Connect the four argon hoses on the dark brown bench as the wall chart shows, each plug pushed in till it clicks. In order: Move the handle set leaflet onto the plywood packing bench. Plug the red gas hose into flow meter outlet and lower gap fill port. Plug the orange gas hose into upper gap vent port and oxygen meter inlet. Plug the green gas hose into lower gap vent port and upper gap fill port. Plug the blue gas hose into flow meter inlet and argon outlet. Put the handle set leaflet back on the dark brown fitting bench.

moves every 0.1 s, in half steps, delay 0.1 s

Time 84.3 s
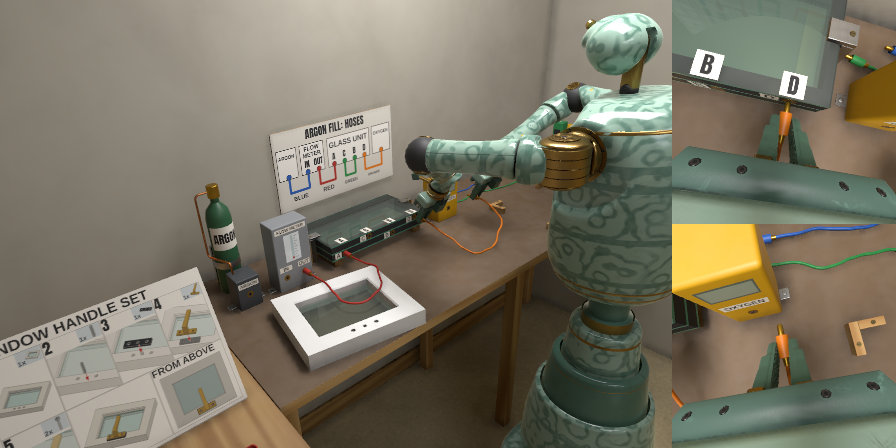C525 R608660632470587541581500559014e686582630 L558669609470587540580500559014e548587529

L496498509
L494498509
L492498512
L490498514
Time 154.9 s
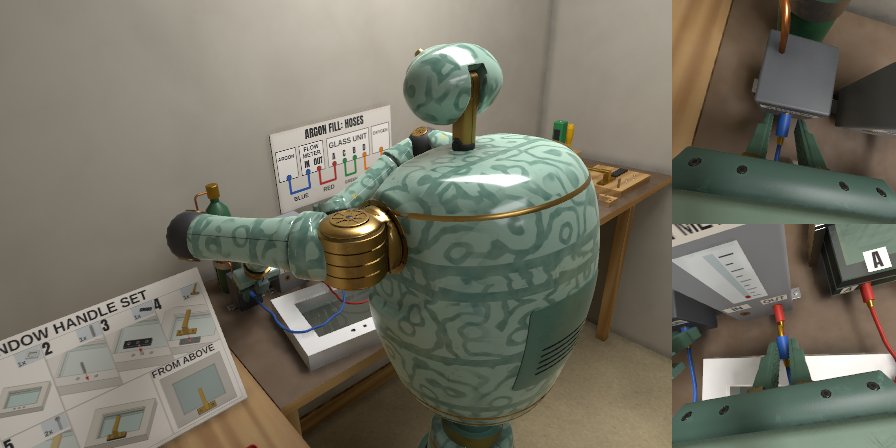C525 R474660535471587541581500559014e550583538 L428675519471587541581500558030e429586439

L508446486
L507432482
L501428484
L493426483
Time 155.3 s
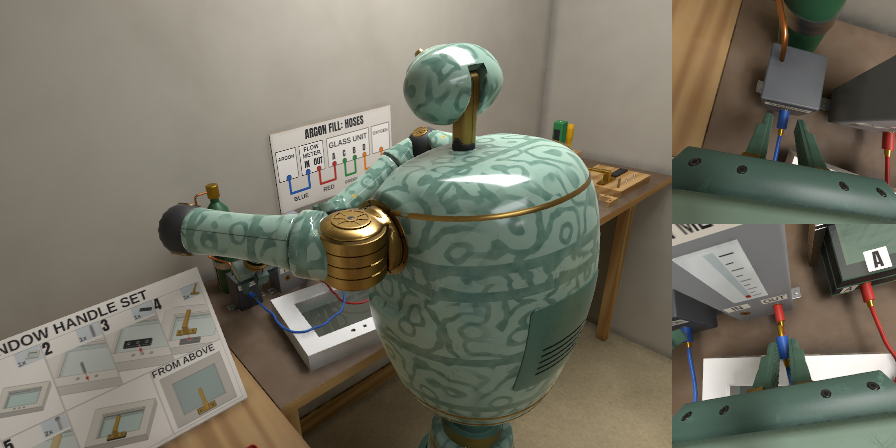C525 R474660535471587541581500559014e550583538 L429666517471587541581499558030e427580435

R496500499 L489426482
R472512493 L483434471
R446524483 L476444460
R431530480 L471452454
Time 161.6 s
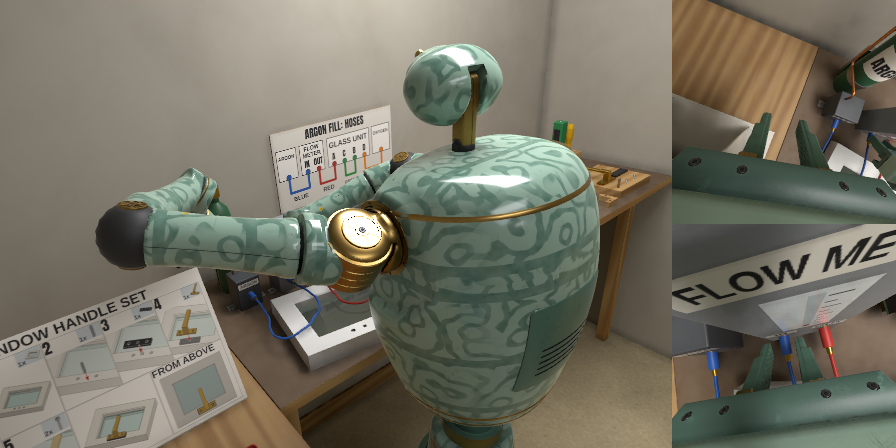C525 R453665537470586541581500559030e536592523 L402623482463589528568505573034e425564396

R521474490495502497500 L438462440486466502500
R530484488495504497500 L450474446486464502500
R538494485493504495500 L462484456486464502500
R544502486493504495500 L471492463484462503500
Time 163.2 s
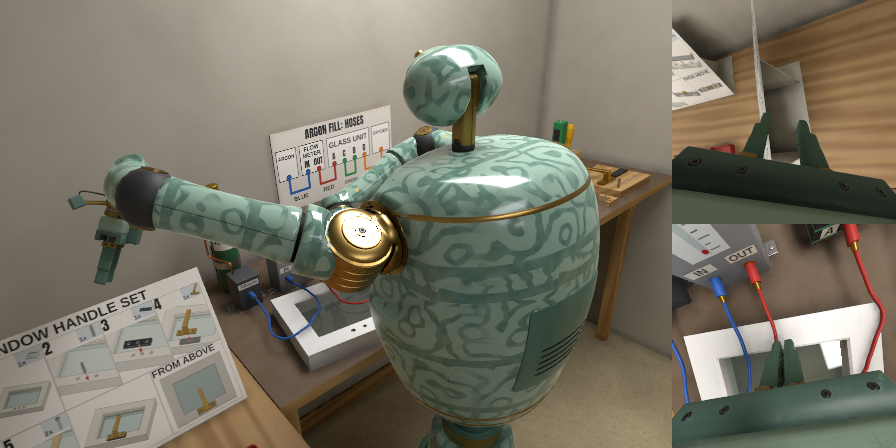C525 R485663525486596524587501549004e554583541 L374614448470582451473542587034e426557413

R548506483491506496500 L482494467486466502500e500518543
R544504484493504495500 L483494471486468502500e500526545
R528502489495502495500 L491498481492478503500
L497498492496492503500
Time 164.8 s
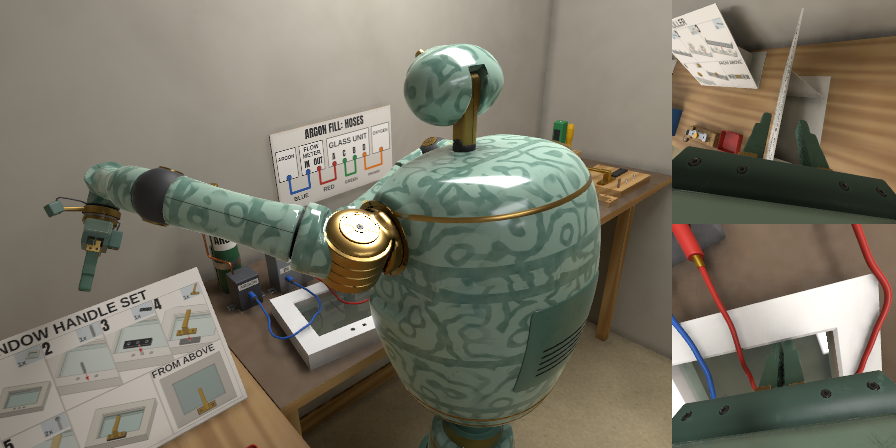C525 R493675526493599515589500545004e558591543 L370612441485575436449550570034e427561424

R493498518
hold
hold
hold
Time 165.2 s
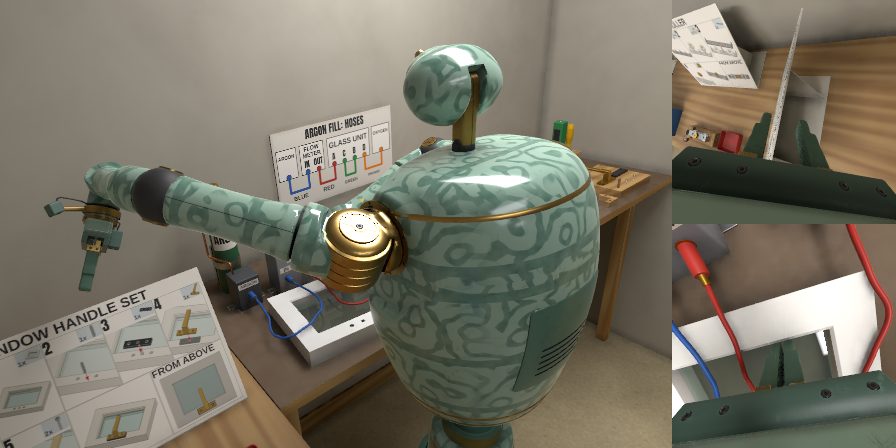C525 R492675529492599515589500545004e558592543 L370613441485575436449550570034e427561424

hold
R499460504
R503424506502502502534
R529420515507506503500
R559440524511510502500e556456531
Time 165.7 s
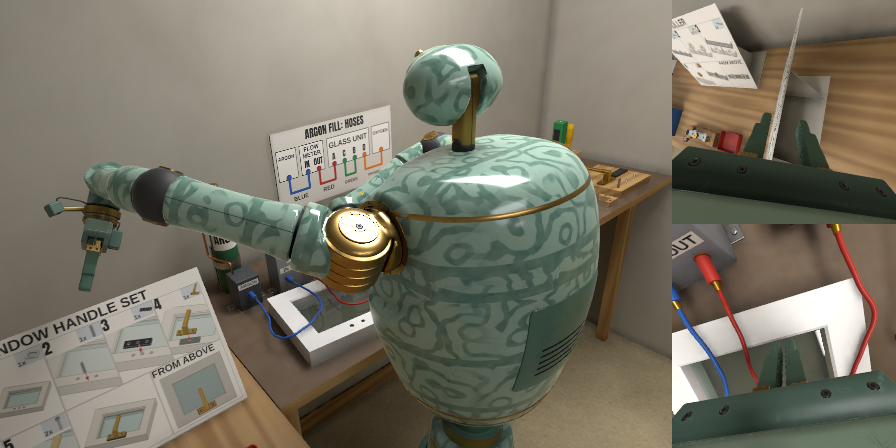C525 R492668529492598516590500544021e559586544 L369613441485575435449550570034e427561424

R584456536513514504500
R597464543515516503500
R604468546517518503500
R604468546517518503500
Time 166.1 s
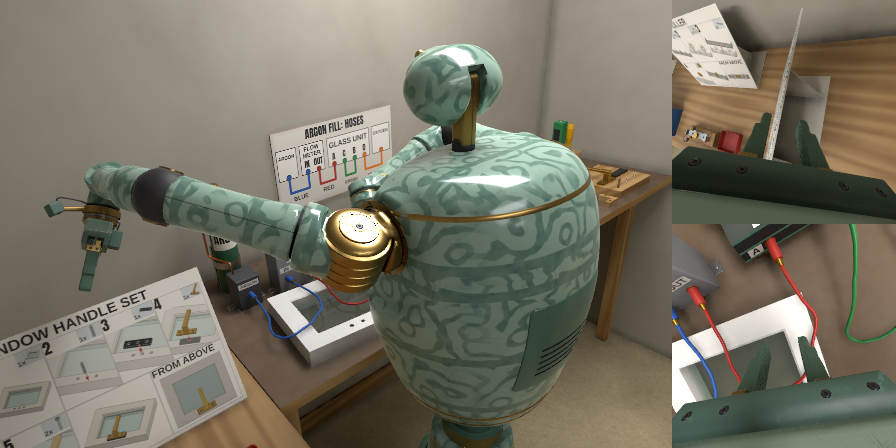C525 R507658536491596525593499536038e573578550 L370613441485575435449550570034e427561424

R604466546517518503500
R606466546517518503500
R606468546517520505500
R606468546517520505500
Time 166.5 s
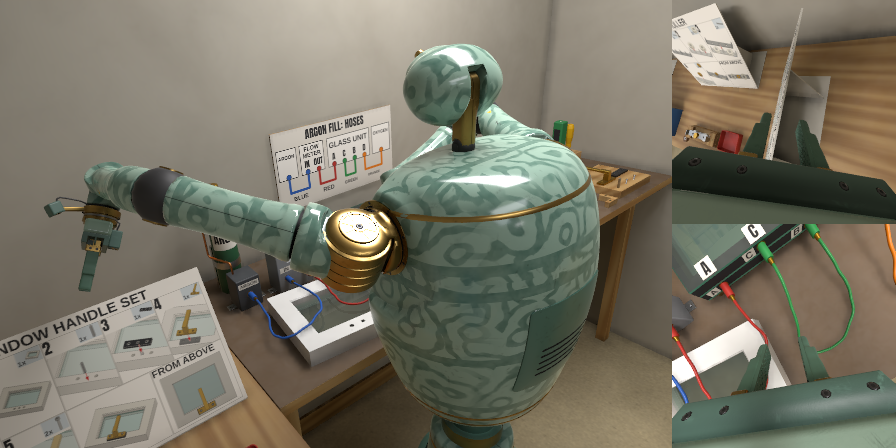C525 R529651546492592537597499524038e592570554 L369613441485575435449550570034e427561424

R606466546517518503500
R597468541514516501500
R563480525511512502500
R526492510
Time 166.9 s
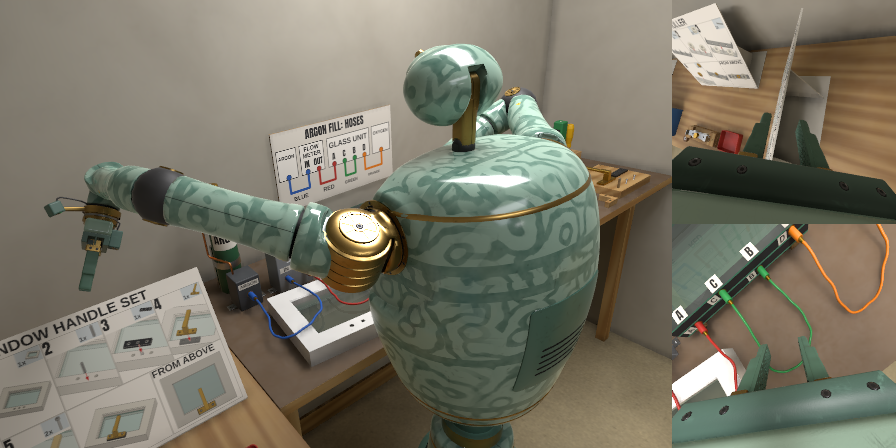C525 R550645555494587548599500512038e614566552 L370613441485575435449550570034e427561424

hold
hold
L508520488
L516540479
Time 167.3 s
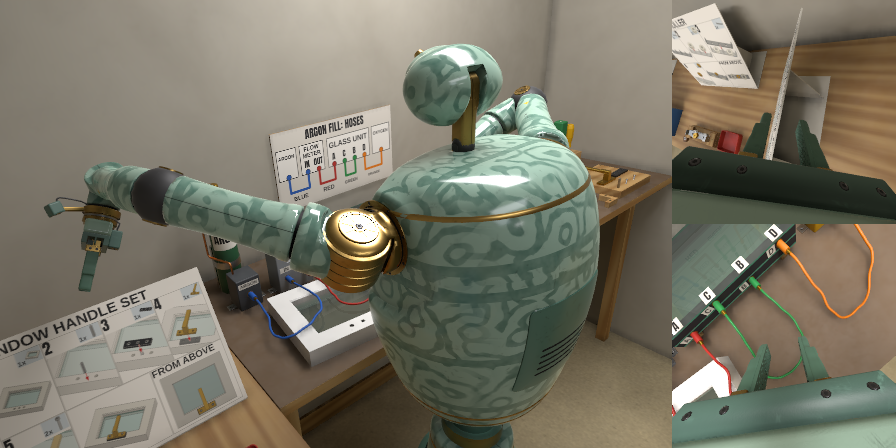C525 R553644556495586550600501509038e617566551 L369613441485575435449550570034e427561424

L519552472
L517552472
L517550472
L518546476
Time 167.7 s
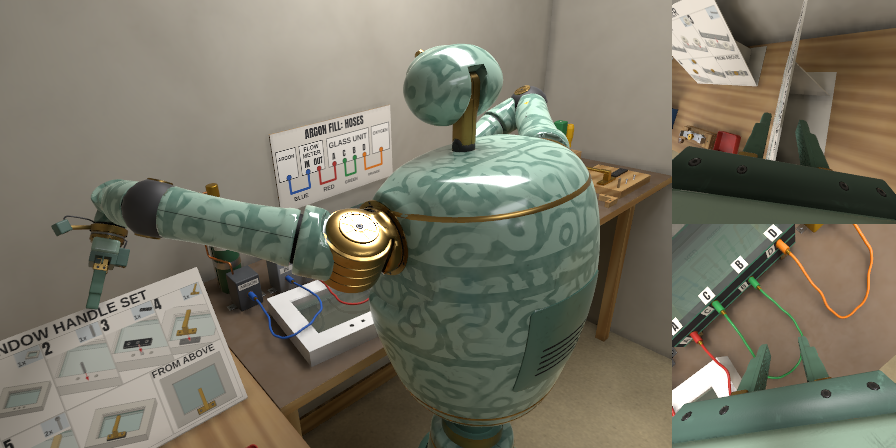C525 R553644556495586550600501509038e617566551 L373622436485575435449550570034e425563416

L513528483
L505510493
R500500500
L500500502502500498496
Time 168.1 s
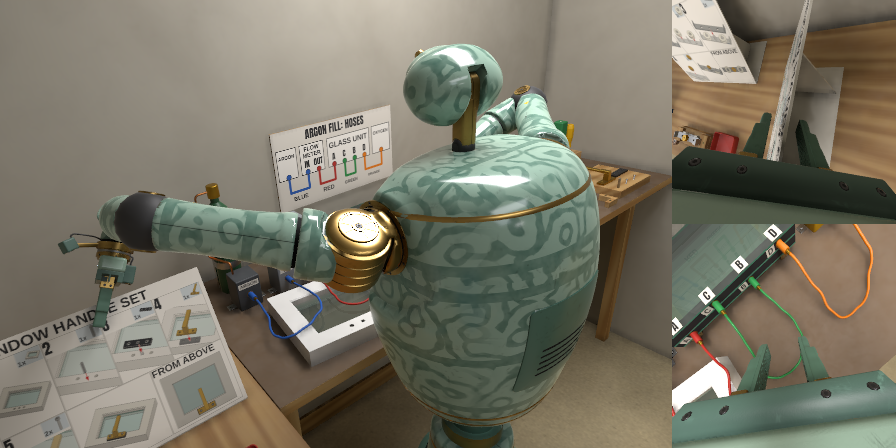C525 R553644556495586550600501509038e617566551 L375629433485575435449550570034e424566412

L502500500
L502498498500500500496
hold
L500498500500500500496
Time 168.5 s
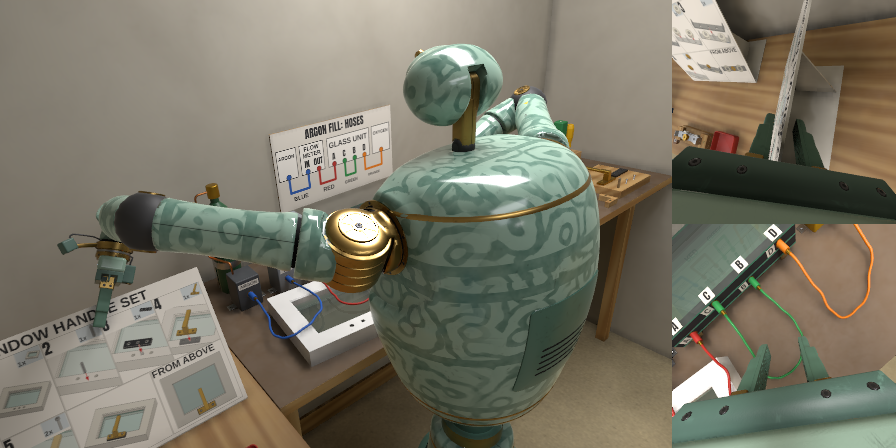C525 R553644556495586550600501509038e617566551 L375629433485575436449550570026e424566412

hold
L500500500500500500496
hold
L502500500500500500496
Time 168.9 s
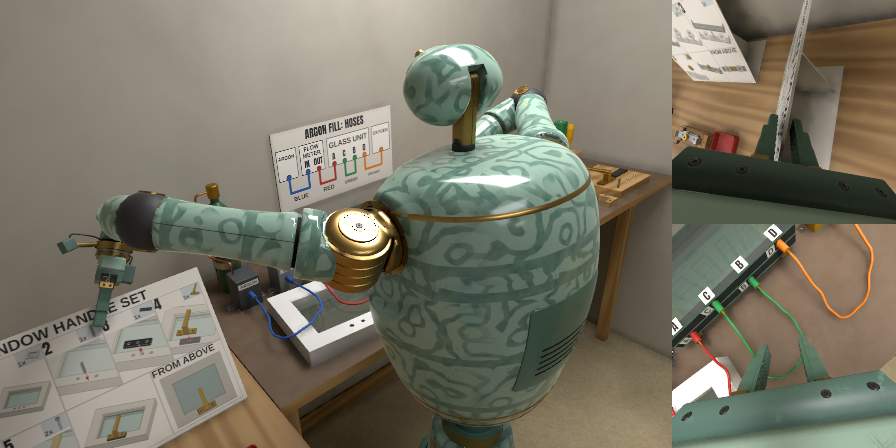C525 R553644556495586550600501509038e617566551 L375629433485575436449550570018e424566412

hold
L502498500500500500496
L500498498
L500498498500500500497
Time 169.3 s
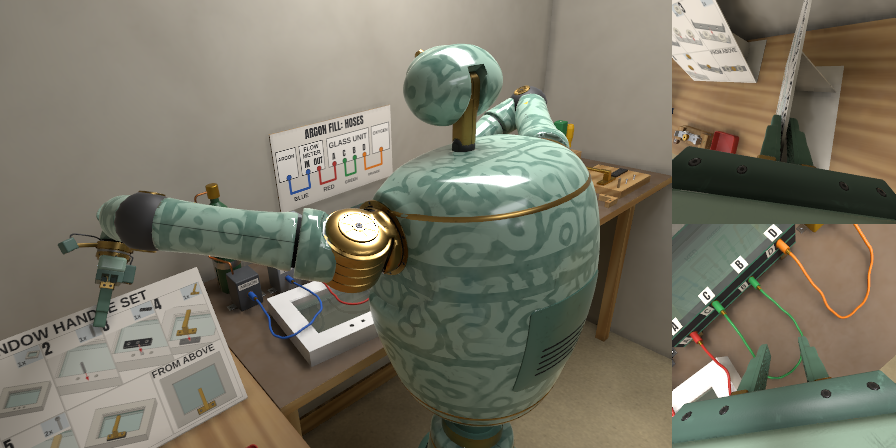C525 R553644556495586550600501509038e617566551 L375629433485575436449550570009e424566412

hold
L500500500500500500497
hold
hold
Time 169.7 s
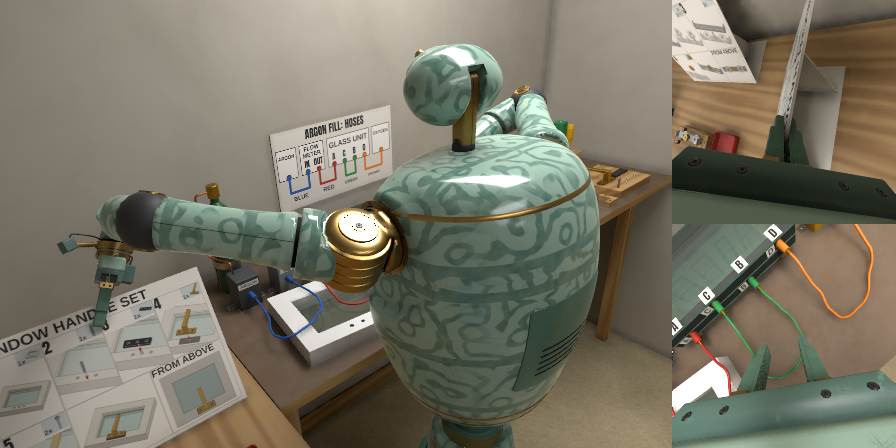C525 R553644556495586550600501509038e617566551 L375629433486575435449551570003e424566412

L502478498500500500506
L504454497
L503438495
L506434497
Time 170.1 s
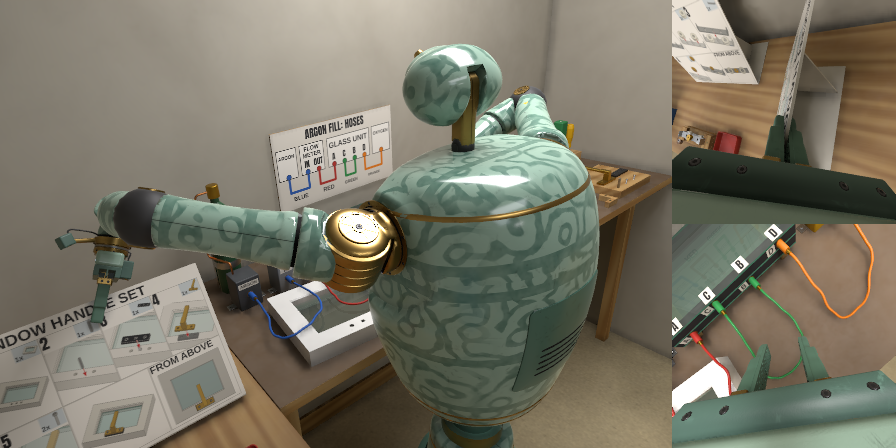C525 R552644556495586550600501509038e617566551 L375624433486575436450551570003e424563411

L509430496
L518432501
L539448511
L560470526
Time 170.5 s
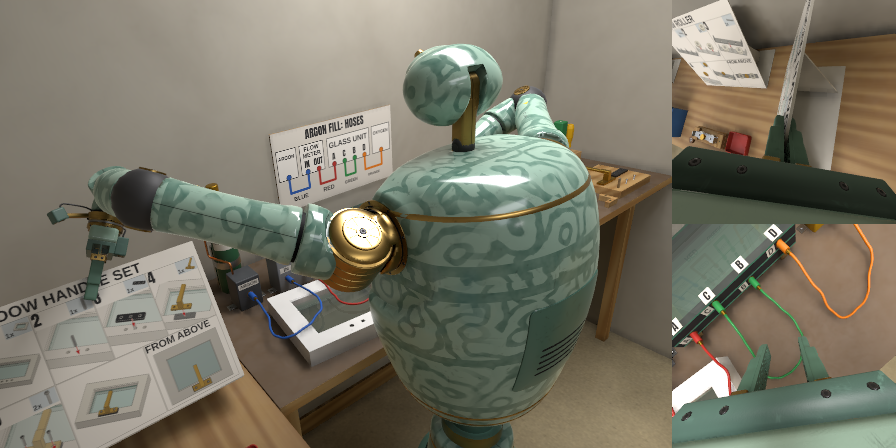C525 R553644556495586550600501509038e617566551 L377611432486575436450551570003e427555410

L574486538498500498500
L581494544e506488511
L583498544498500498500
L585500542498500498500
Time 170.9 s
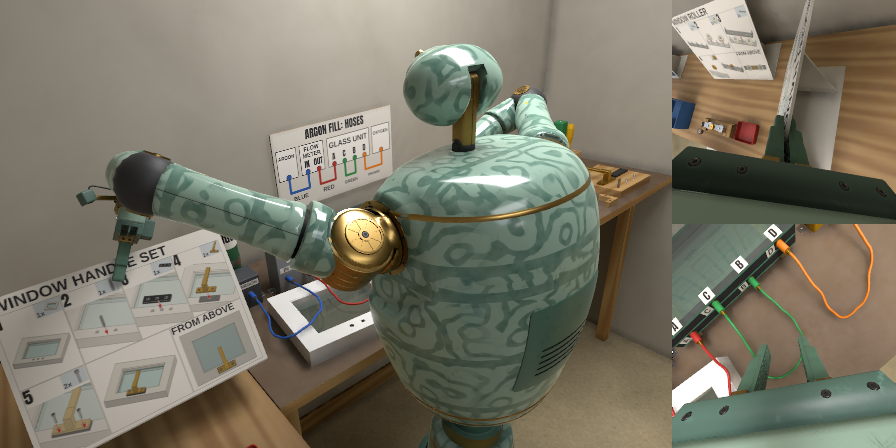C525 R553644556495586550600501509038e617566551 L389607438486575435450551570003e429550410

L585498544497500496500
L585498544497500496500
L585498546
L585498544496500499500
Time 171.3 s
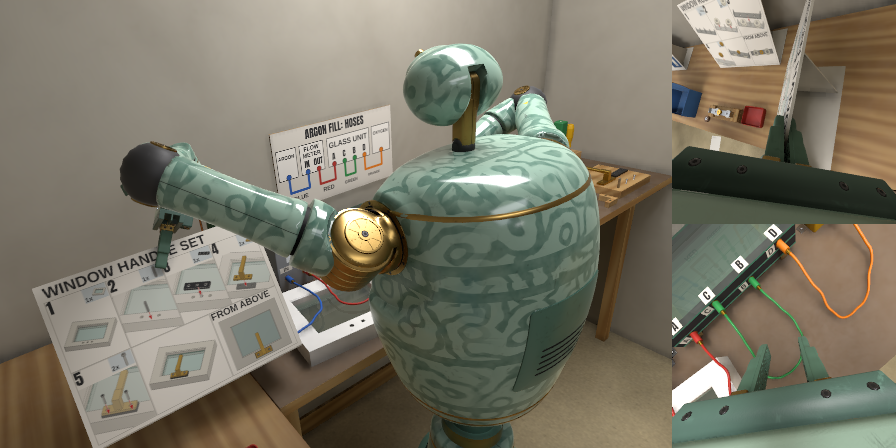C525 R553644556495586550600501509038e617566551 L408607448486574434450552569003e430548415

L585498544495500497500
L585498544
L585500544497502496500
L587498543
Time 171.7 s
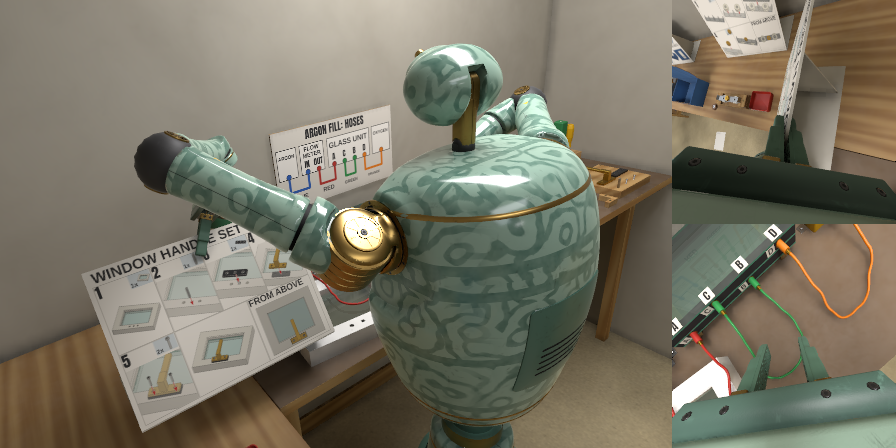C525 R553644556495586550600501509038e617566551 L425606457487573433451554568003e432547424

L587498543e522496557
L585498544496500499500e529492560
L585500544e534492563
L585498544497500496500
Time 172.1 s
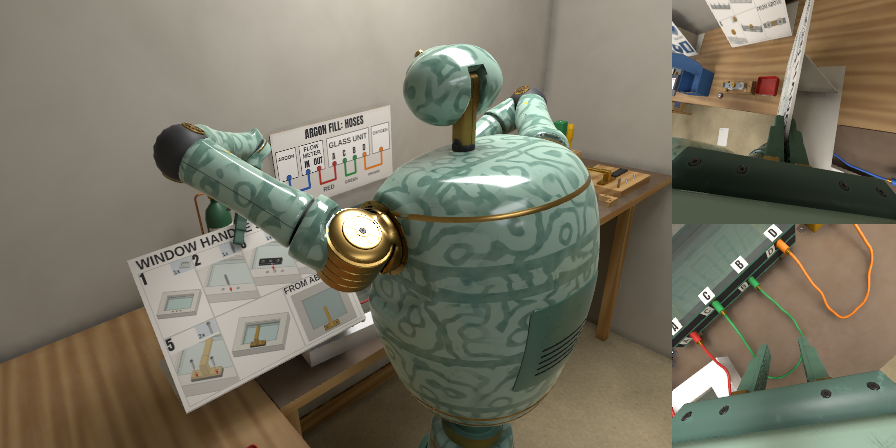C525 R553644556495586550600501509038e617566551 L443606466487572432452555568003e437546435

L585498544497500496500e537498560
L580498538e539498558
L553500525e526502540
L522500510
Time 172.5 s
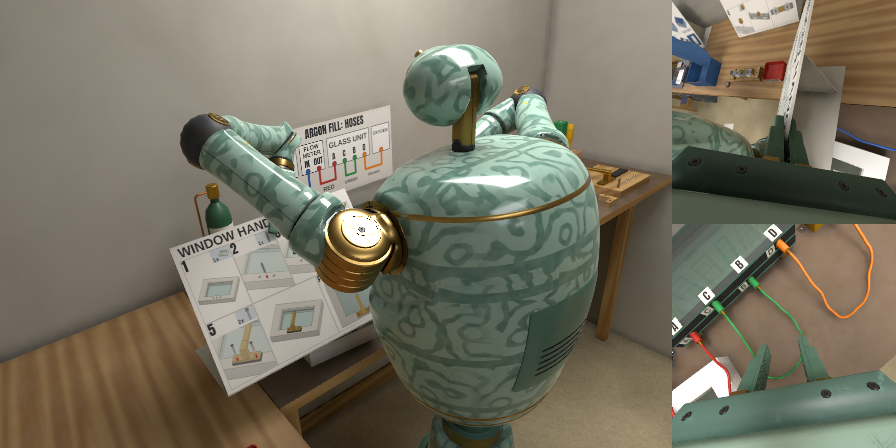C525 R553644556495586550600501509038e617566551 L459606475488571431452557567003e444546447

hold
hold
L502498500498500498500
L502498500
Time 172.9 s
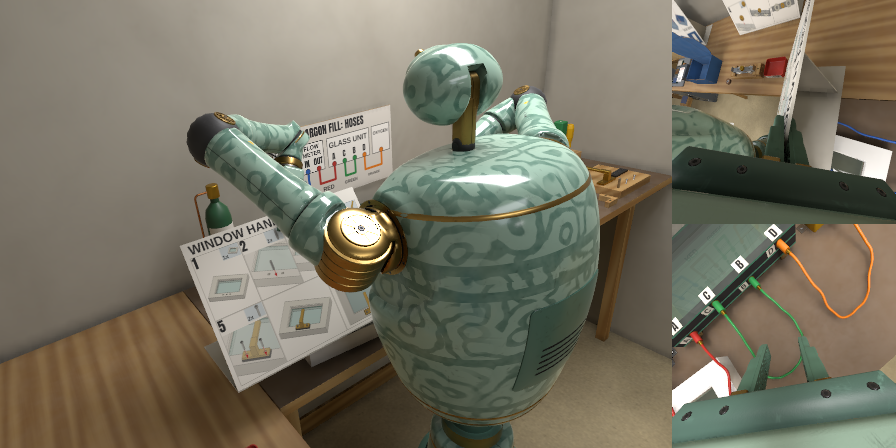C525 R552644556495586550600501509038e617566551 L462606476488571431452557567003e445546449

B500499500
B499496500
B499492500
B499487500
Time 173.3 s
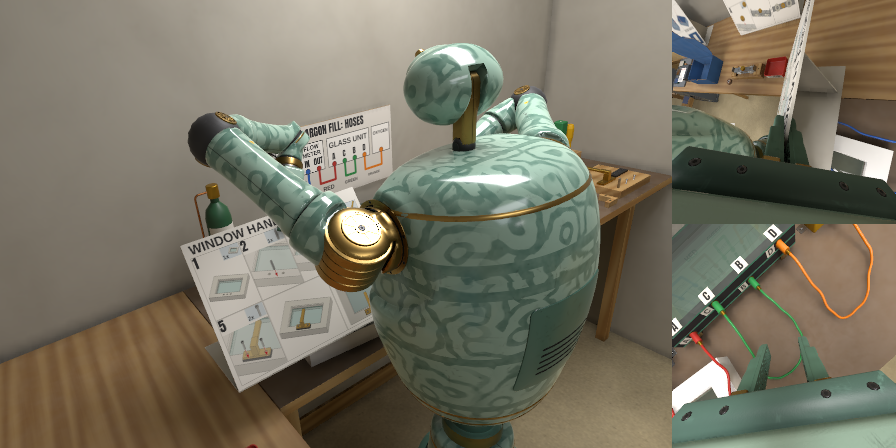C525 R553644556495586550600500509038e618566551 L462606476488571431453557567003e445546449

B498482500
B497478501
B497474501
B497470501
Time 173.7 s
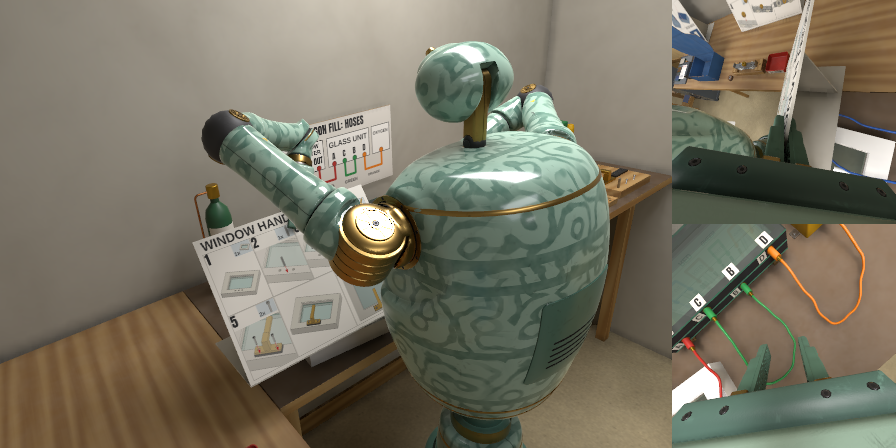C525 R559644560495586550600501509038e624566555 L468606480488571431453557567003e451546452

B497466500
B496463500
B495459501
B495456501
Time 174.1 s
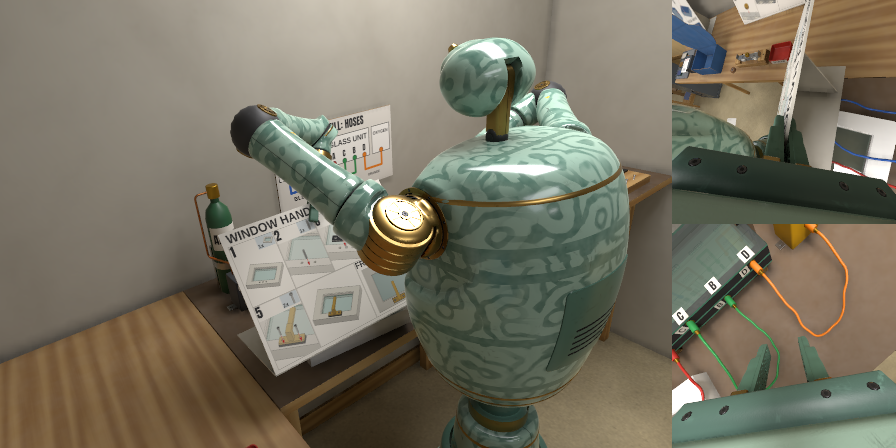C525 R571644567495586550600501509038e635566562 L480606486489571431453557567003e463546459

B495453501
B495451501
B494449501
B494447501
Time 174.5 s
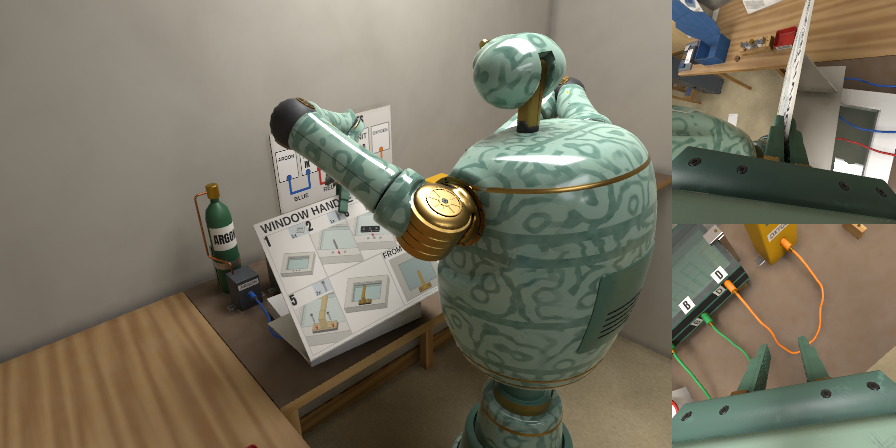C525 R587644576495586550600501510038e652566571 L497606496489571431452557567003e480546468

B494445501
B494443501
B494443501
B494443501
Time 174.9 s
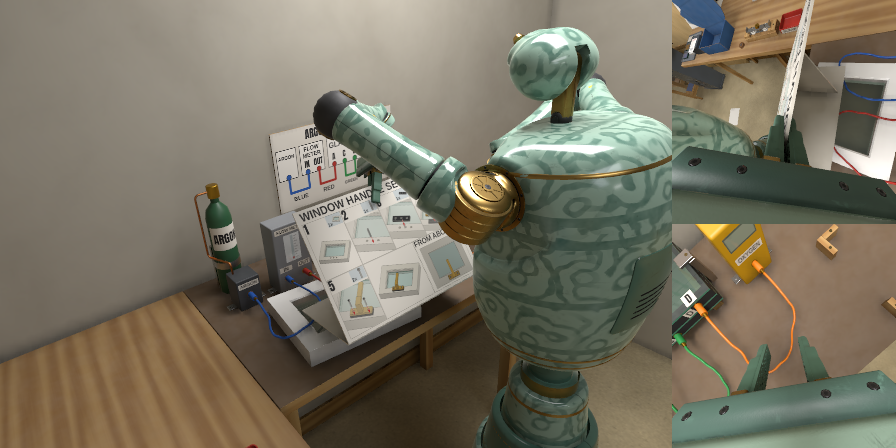C525 R607644587494586550599501510038e672566583 L517606506489571431452557566003e500546479

B494442501
B494443501
B494443501
B494444501
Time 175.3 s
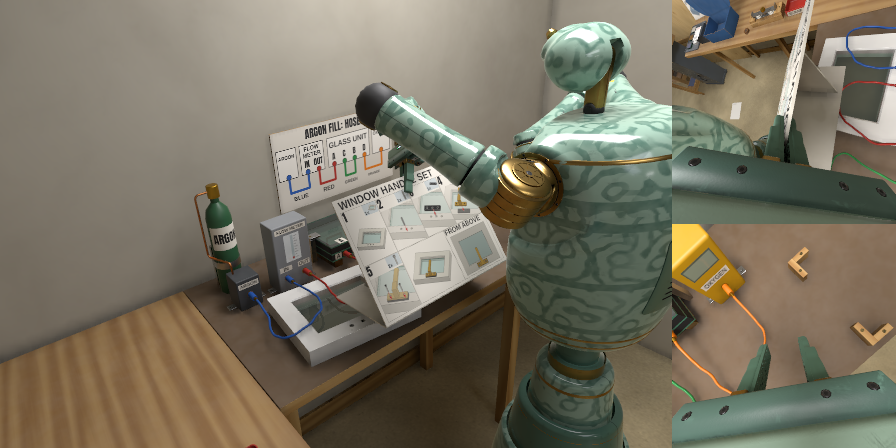C525 R628644599494586550599501510038e692566595 L538606518489571431452557566003e521546491

B494446501
B494448500
B494450500
B494451501
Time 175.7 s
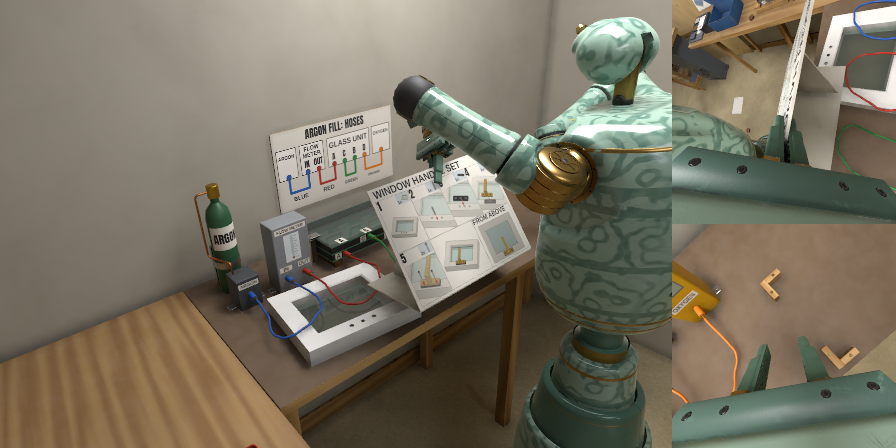C525 R647644611494586550599501511038e712566606 L558606530489571431452557566003e541546502

B495454501
B496458501
B496461501
B496464501
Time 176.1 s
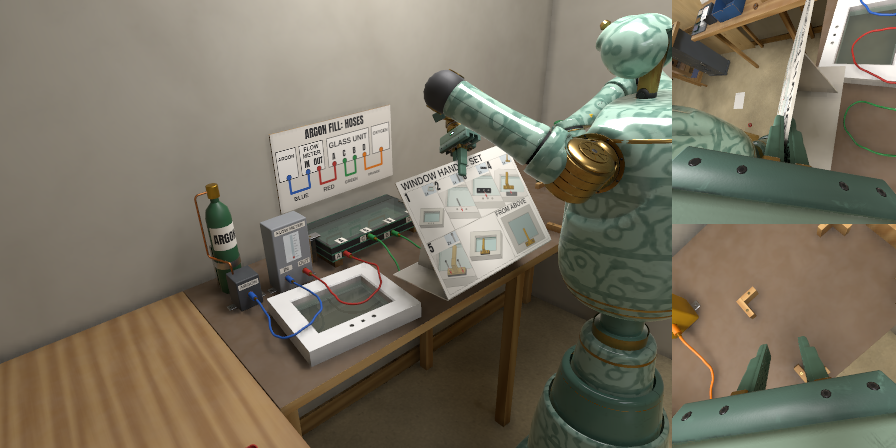C525 R664644621494586550599501511038e728566616 L575606539489571430452557566003e558546511

B496468500
B497472500
B497476500
B498480501
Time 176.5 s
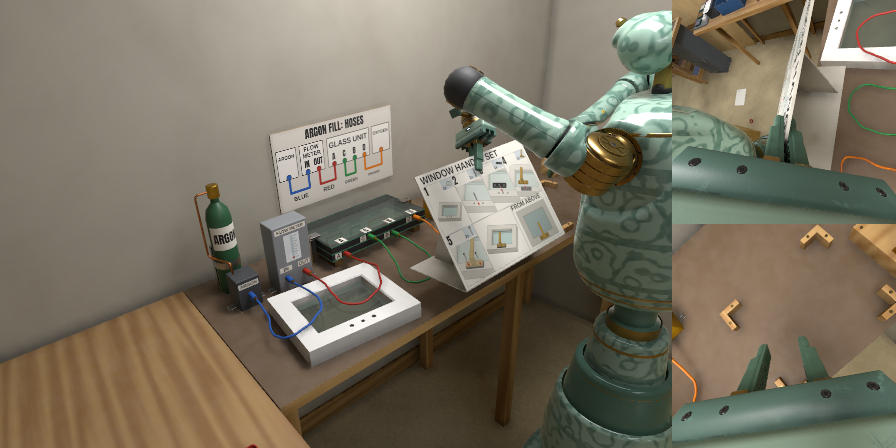C525 R676644627494586550599501511038e740566623 L587606546489571430451557566003e570546518

B499485500
B499489500
B499494500
hold
